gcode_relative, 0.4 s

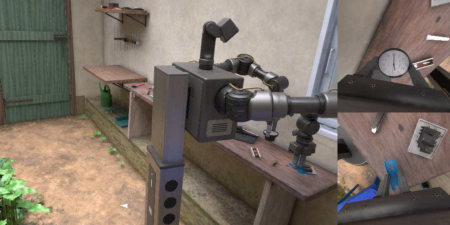R 469 -225 879, 0 1 -100, 100 -8 0, 23. L 553 78 913, 0 0 -100, -86 -52 0, 82. Base. Camera -533 -1081 1516, 34 88 -33, 94 -34 6

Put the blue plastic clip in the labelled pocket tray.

T1 G91 G1 X-56.2 Y64.7 Z30.7 A-0.1 B-0.1 C2.4 S18.1
T2 G91 G1 X-40.9 Y33.1 Z35.1 A-0.1 B-0.1 C-15.4 S75.8
